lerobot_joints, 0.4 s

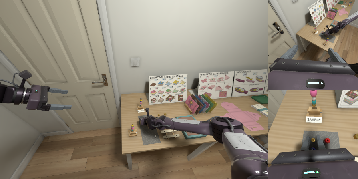R joints 54 42 -97 87 -8 -38 -85, 590 -159 18, 68 9 -73, 13 -99 0, 25. L joints 53 86 -33 110 -62 32 -116, 497 277 419, 39 -68 -62, -88 -47 -5, 110. Torso joints 812. Base. Camera 140 -11 734, 77 -11 -63, -14 -99 0
{"right_j1.pos": 54.2, "right_j2.pos": 42.3, "right_j3.pos": -97.0, "right_j4.pos": 86.6, "right_j5.pos": -7.8, "right_j6.pos": -38.2, "right_j7.pos": -84.5, "right_grip.pos": 22, "left_j1.pos": 52.9, "left_j2.pos": 86.3, "left_j3.pos": -33.4, "left_j4.pos": 110.3, "left_j5.pos": -62.3, "left_j6.pos": 31.7, "left_j7.pos": -115.6, "left_grip.pos": 100, "t1.pos": 812.0, "forward.pos": 0.0, "left.pos": 0.0, "turn_left.pos": 0.0}

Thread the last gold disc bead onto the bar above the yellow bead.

{"right_j1.pos": 54.2, "right_j2.pos": 42.3, "right_j3.pos": -97.0, "right_j4.pos": 86.6, "right_j5.pos": -7.8, "right_j6.pos": -38.2, "right_j7.pos": -84.5, "right_grip.pos": 0, "left_j1.pos": 52.9, "left_j2.pos": 86.3, "left_j3.pos": -33.4, "left_j4.pos": 110.3, "left_j5.pos": -62.3, "left_j6.pos": 31.7, "left_j7.pos": -115.7, "left_grip.pos": 100, "t1.pos": 812.0, "forward.pos": 0.1, "left.pos": -0.1, "turn_left.pos": 0.0}
